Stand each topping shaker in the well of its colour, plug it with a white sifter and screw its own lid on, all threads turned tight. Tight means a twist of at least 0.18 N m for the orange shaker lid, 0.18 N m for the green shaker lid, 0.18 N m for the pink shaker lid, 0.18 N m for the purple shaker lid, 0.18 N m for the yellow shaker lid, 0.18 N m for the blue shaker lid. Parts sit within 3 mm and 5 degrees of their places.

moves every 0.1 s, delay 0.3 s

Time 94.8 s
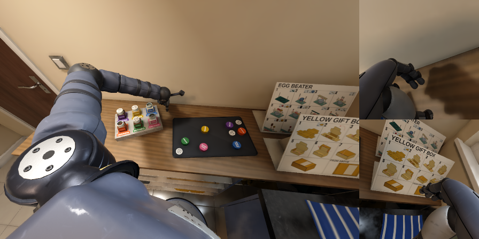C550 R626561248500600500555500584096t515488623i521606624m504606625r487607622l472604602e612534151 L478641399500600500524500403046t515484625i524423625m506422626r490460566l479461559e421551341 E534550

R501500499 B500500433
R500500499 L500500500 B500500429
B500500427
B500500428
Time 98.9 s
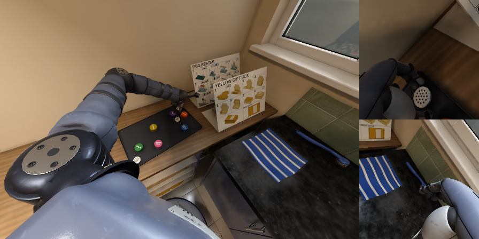C550 R626561248500600500555500584096t515488623i521606624m504606625r487607622l472604602e611534150 L500649405500600501525500403046t515484625i524423625m506423626r490460566l479461559e445558348 E534550

Lt500495500i500505500m500506500
Lt500495499i500505500m500506499
Lt500495499i500505500m500506499
Lt500495500i500505500m500506500
Lt500498500i499500500m500501500
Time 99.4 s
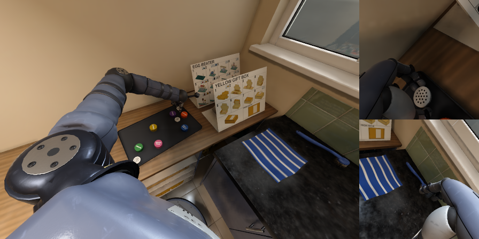C550 R626561248500600500555500584096t515488623i521606624m504606625r487607622l472604602e611534150 L500649405500600500525500403036t515480625i524429625m506429626r490460566l479461559e445558348 E534550

Lt501493499i499502500m500502499r500499499l500500499
Lt501487497i499504499m500504498r500500497l500500497
Lt501487497i499506498m500506497l501500497
L498495498t501486497i499508498m500508497r500500497
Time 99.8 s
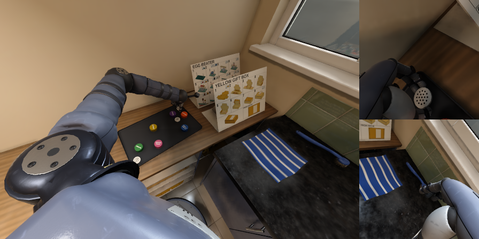C550 R626561248500600500555500584096t515488623i521606624m504606625r487607622l472604602e611534150 L500649405500600500525500403032t515479625i524431626m506432626r490460566l479461559e445558348 E534550

L494485495r500500497l501499498
L486477489m500507498l500500498
L476474480r500500497l500500498e466481494
L466473471l500500498e457482489
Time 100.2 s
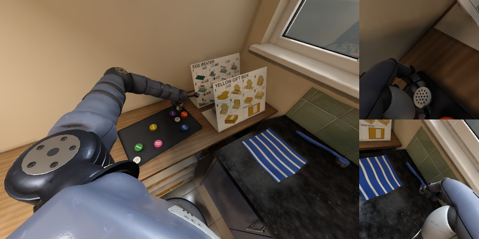C550 R626561248500600500555500584096t515488623i521606624m504606625r487607622l472604602e611534150 L499647404500600500525500403030t515477624i524432625m506432625r491460562l479461556e444557348 E534550

L459475464r499500497l500499498e448485482
L455477461
L454478460
L457480463t500487497r500499499l500499498
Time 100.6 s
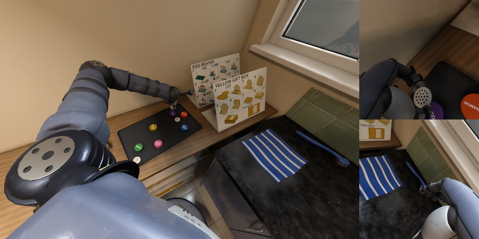C550 R626562248500600500555500584096t515488623i521606624m504606625r487607622l472604602e611534150 L487636395500600501525501403030t515477624i524432625m507432625r491460559l479460554e429551345 E534550

L462483468
L470487475
L479491481r500498499
L488495489
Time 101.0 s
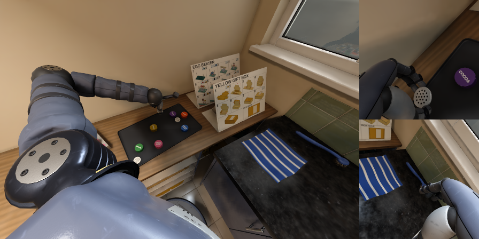C550 R626562248500600500555500584096t515488623i521606624m504606625r487607622l472604602e611534150 L468627378500600501525501403030t515477624i524432625m507432625r490460557l478459552e405548332 E534550

L495498496
hold
hold
hold
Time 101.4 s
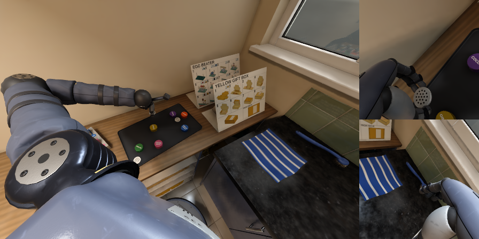C550 R626562248500600500555500584096t515488623i521606624m504606625r487607622l472604602e611534150 L460623371500600501525501403030t514477624i524432625m507432625r490458556l478459551e394549321 E534550

B500500503
B500500513
B500500527
B500500541
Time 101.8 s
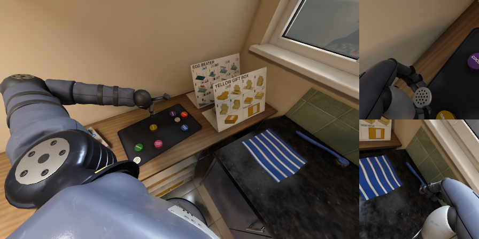C550 R626562248500600500555500584096t515488623i521606624m504606625r487607622l472604602e611534150 L460623371500600501525500403030t515477624i524432625m507432625r490458556l478459551e394549320 E534550

R499499502 L498500501 B500500552
L498500500500499500500 B500500561
R499500501 L498500500 B500500567
B500500571
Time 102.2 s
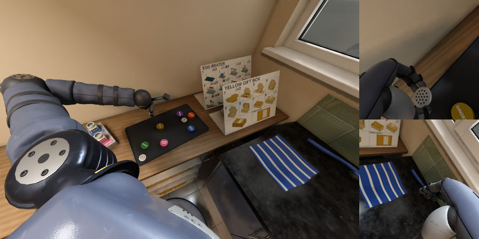C550 R626562248500600500555500584096t515488623i521606624m504606625r487607622l472604602e609534147 L460623371500600500525501403030t515477624i524432625m507432625r490458556l478459551e396549323 E534550

B500500573
B500500572
B500500568
B500500561
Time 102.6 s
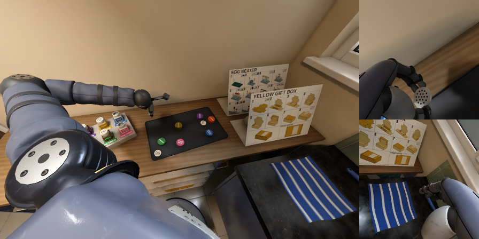C550 R626562249500600500555500584096t515488623i521606624m504606625r487607622l472604602e609534147 L459623371500600501526501403030t514477624i524432625m507432625r490458556l478459551e396549323 E534550

B500500551
L501500499t502486497m499507498 B500500540
B500500528
R501500499 L502499500 B500500514
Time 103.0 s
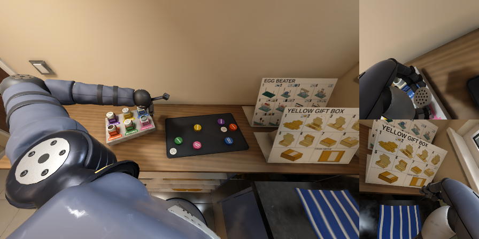C550 R626562249500600500555500584096t515488623i521606624m504606625r487607622l472604602e610534148 L459623371500600500526500403030t514477624i524432625m507432625r490458556l478459551e396549322 E534550

R501500498 L502499500
hold
hold
L500500500
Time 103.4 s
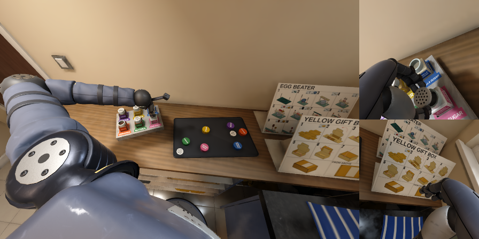C550 R626562249500600500555500584096t515488623i521606624m504606625r487607622l472604602e611534150 L460623371500600501525500403030t515477624i524432625m506432625r490458556l478459551e394549320 E534550

hold
hold
hold
hold
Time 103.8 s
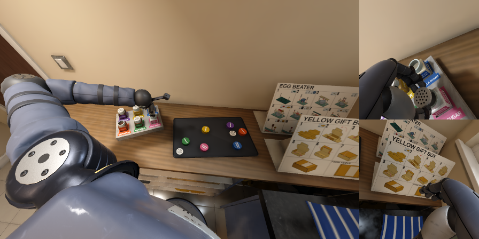C550 R626562248500600500555500584096t515488623i521606624m504606625r487607622l472604602e611534150 L460623371500600501526501403030t515477624i524432625m506432625r490458556l478459551e394549321 E534550

L500501500
L500503501
L499505502
L499506502t500486497
L500506501
L501505500
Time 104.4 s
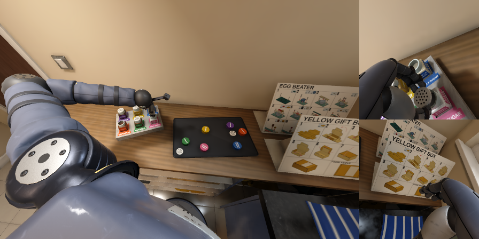C550 R626562248500600500555500584096t515488623i521606624m504606625r487607622l472604602e611534150 L460624371500600501526501403030t515477624i524432625m506432625r490458556l478459551e394549321 E534550

L500504499
L500505500
L500505500
L500505500
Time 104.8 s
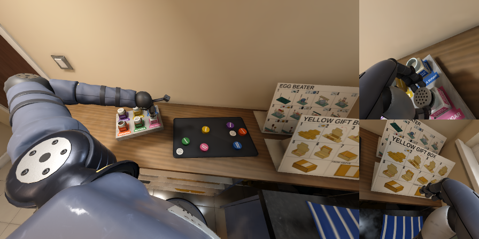C550 R626562248500600500555500584096t515488623i521606624m504606625r487607622l472604602e611534150 L460627371500600500526501403030t514477624i524432625m506432625r490458556l478459551e395549322 E534550

L500505500
hold
hold
hold
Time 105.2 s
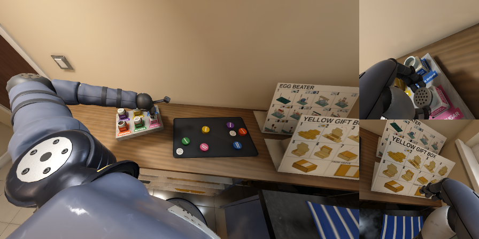C550 R626562248500600500555500584096t515488623i521606624m504606625r487607622l472604602e611534150 L460629371500600501526501403030t514477624i524432625m506432625r490458556l478459551e396549322 E534550

L500501500500500500500t501488498i500506499m500506499
L500500499t501494499i500503499m500503499
L500499499t500501500i500499500m500499500
L501498500500501500500t500502500i499498500m500498500
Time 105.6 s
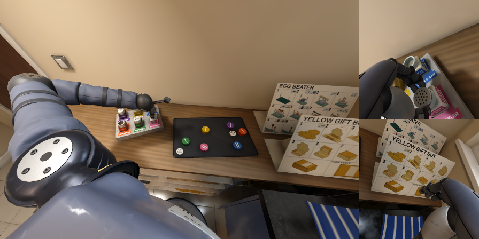C550 R626562248500600500555500584096t515488623i521606624m504606625r487607622l472604602e611534150 L460629372500600501526501403030t514477624i524432625m506432625r490458556l478459551e396549323 E534550

L505491499501505500500t500503500i499497500m500497500
L511483498501511500500t500504500i500496500m500496500
L526483496500520500500t500506500i500493500m500493499r500502502l500501502
L541488493499528501500t501504500r500502506l500502505
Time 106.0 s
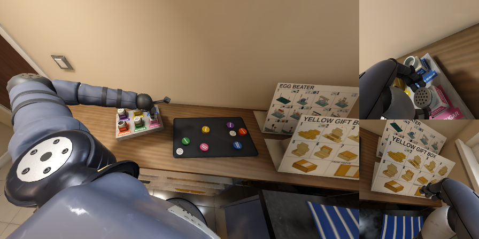C550 R626562248500600500555500584096t515488623i521606624m504606625r487607622l472604602e611534150 L460629371500600501525501403033t514479624i524430625m506430626r490458556l478459551e396549322 E534550

L553497492500531501500l500501504
L560505491500531500500t501500500m501499500e528497528
L563509491499531500500r500500502l501500502e535496530
L563509491499531500500r500500502e538497529
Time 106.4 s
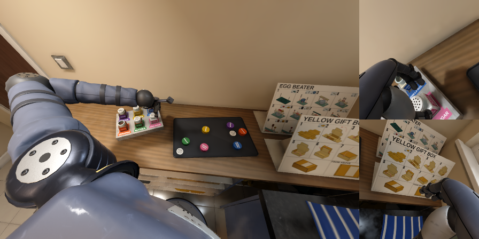C550 R626562248500600500555500584096t515488623i521606624m504606625r487607622l472604602e611534150 L471622370499600501497501400045t514484624i524424625m506424625r490459559l478460553e397548323 E534550

L562511489500531500500r500500502l500500502e541499527
L562511489500531499500r500500502l500500502e545499525
L562511490500531499500r500500502e549497521
L562511491500531500500r500500502
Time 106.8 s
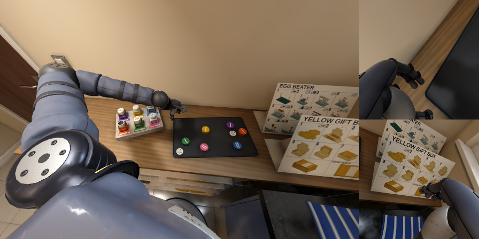C550 R626562248500600500555500584096t515488623i521606624m504606625r487607622l472604602e611534150 L498625366499600501451500413046t515484624i524423625m507423625r490460563l479460556e411547336 E534550

L563511491500531500500l500500501
Re500500500 L561511490499531500500e561495512
L554509491499528500500e555497506
Re500500500 L548507493500524499500l501501501e549503502
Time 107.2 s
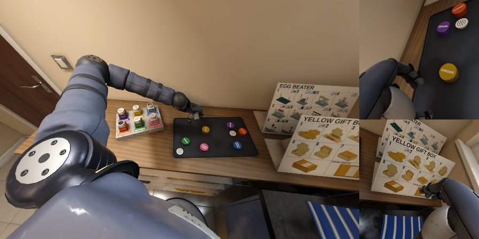C550 R626562248500600500555500584096t515488623i521606624m504606625r487607622l472604602e611534150 L526630361499600501416500445046t515484624i524423625m507423625r490460565l478460558e433546346 E534550

L546507495501522499500e538519499
L546508494501523499500e532542496
L546510493500525500500e536549491
L545511494500527500500e544542485
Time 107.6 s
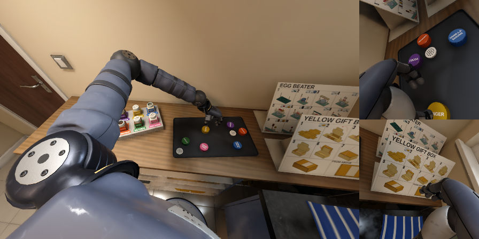C550 R626561248500600500555500584096t515488623i521606624m504606625r487607622l472604602e610534150 L550634357499600500401499485046t515484624i524423625m507423625r490460566l478461559e458545350 E534550

L543511494500529500500e554532479
L534511494500527500500
L524510496501522499500
L512508499501514499500
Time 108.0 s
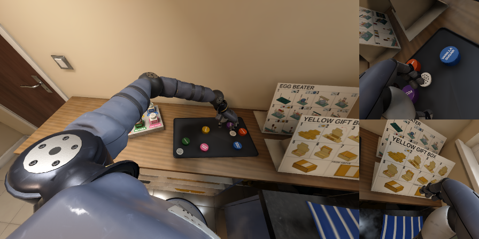C550 R626562248500600500555500584096t515488623i521606624m504606625r487607622l472604602e611534149 L571638354499600500403499522046t515484624i524423625m507423625r490460566l479461560e476563346 E534550

hold
L499500502501501500500
hold
L500500500500500500500
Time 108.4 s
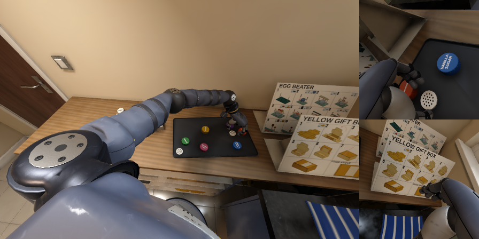C550 R626562248500600500555500584096t515488623i521606624m504606625r487607622l472604602e610534150 L582643352500600500415500553046t515484624i524423625m507423625r490460566l479461560e495572336 E534550

L500503500
L499508500
L499511500500500499500
L499512500
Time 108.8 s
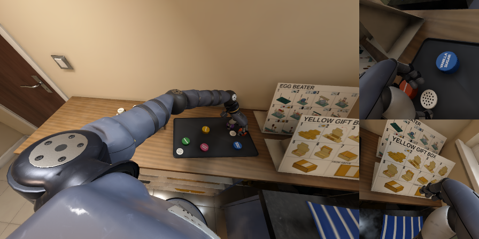C550 R626562248500600500555500584096t515488623i521606624m504606625r487607622l472604602e611534150 L582643352500600501416499554046t515484624i524423625m507423625r490460566l479461560e496572335 E534550

L500511500
L500509500
L500505500
hold
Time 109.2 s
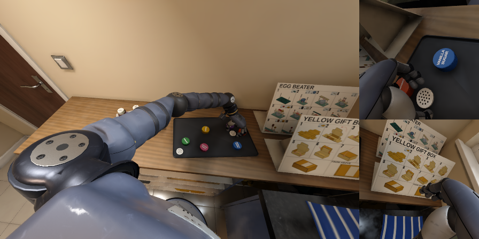C550 R626562248500600500555500584096t515488623i521606624m504606625r487607622l472604602e611534150 L582647352500600500416500554046t515484624i524423625m507423625r490460566l479461560e497574334 E534550

hold
hold
hold
Lt500495500i500505500m500504500
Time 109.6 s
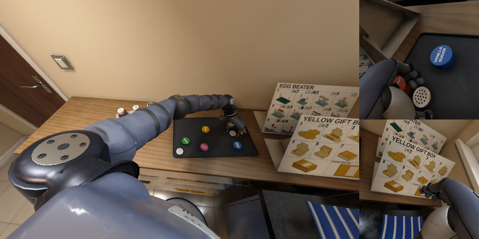C550 R626562248500600500555500584096t515488623i521606624m504606625r487607622l472604602e611534150 L582649352501600500416500554046t515484624i524423625m507423625r490460566l479461560e498576333 E534550

hold
Lm500504500
Lt500495500i500505500m500504500
Li500505500m500504500
Lt500495500i500505500m500504500
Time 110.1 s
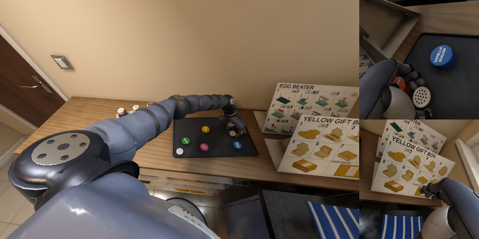C550 R626562248500600500555500584096t515488623i521606624m504606625r487607622l472604602e611534150 L582649352500600500416500554040t515481624i524426625m507426625r490460566l479461560e498576333 E534550

Lt500495500i500506500m500504501
Lt500498500i500506500m500504501
Lt500497500i500502500m499500500
Lt500492499i499503499m500502499r500500499l500500499
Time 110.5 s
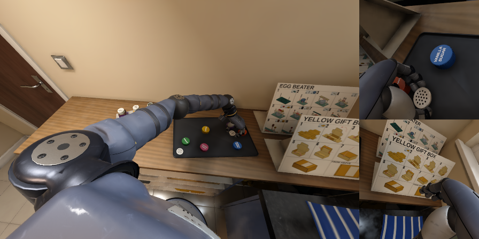C550 R626562248500600500555500584096t515488623i521606624m504606625r487607622l472604602e611534150 L582649353500600501416500554034t515480625i524431626m507430625r490460566l479461560e498576333 E534550

Lt501486497i499504498m500504498r500500497l500500497
Lt501484496i499506498m500505498l501500497
L499500501r500500497
L493494503500496500500t501485497i499508499m500507498r500500497l501499497
L484488506500491500500t501488498i499507499m500507498
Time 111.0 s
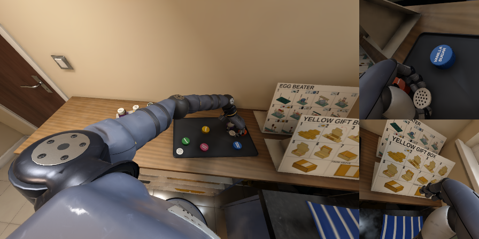C550 R626562248500600500555500584096t515488623i521606624m504606625r487607622l472604602e611534150 L582649353500600501416500554031t515478625i524432625m506432625r490460564l479461558e498576333 E534550

L470485510500485500500t500490498m500506498r500500497l500500498e451482529
L457486513500481500500i499506498r500500497l500500498e440479528
L448487516500479499500t501489498l500500498e435478523
L444488517500479499500t501487497m500506498r500499497l500499498e435478516
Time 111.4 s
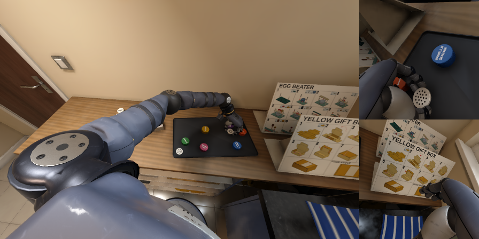C550 R626562248500600500555500584096t515488623i521606624m504606625r487607622l472604602e610534150 L577646354500600501411499545031t515478624i524433626m506431625r491460561l480460555e490574338 E534550

L442489518499479500500t501485497i499507499m500507498e440475510
L442489518499478500500l500499499
L442489519499478500500i499507498r499499499l500499499
L442489519499479500500
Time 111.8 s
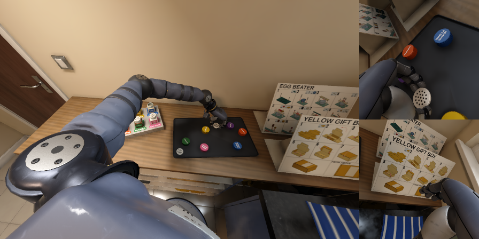C550 R626562248500600500555500584096t515488623i521606624m504606625r487607622l472604602e611533149 L554641362500600502401500515031t515478624i524433625m507432625r491460558l479460552e463564347 E534550

L441489519499479500500r499499499l500499499e451482490
L441489519500479501500
L442490519500479501500
L442490519499478500500
